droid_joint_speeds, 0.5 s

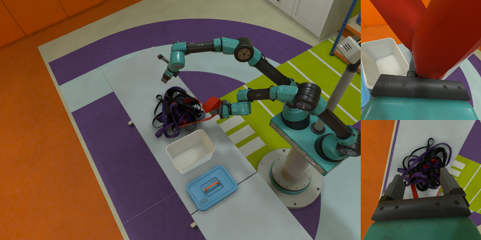R joints 34 28 54 150 -62 32, 606 -726 417, 22 -41 -88, -89 -45 -1, 80. L joints -59 54 92 36 -35 142, 520 -399 331, 72 -66 -21, -67 -74 0, 12. Camera 1119 397 1805, -24 -49 -84, -82 57 -10

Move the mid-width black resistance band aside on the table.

[0.15, 0.18, 0.23, -0.04, 0.49, 0.01, 0.14, 0.00, 0.00, 0.00, 0.00, 0.00, 0.00, 0.93]
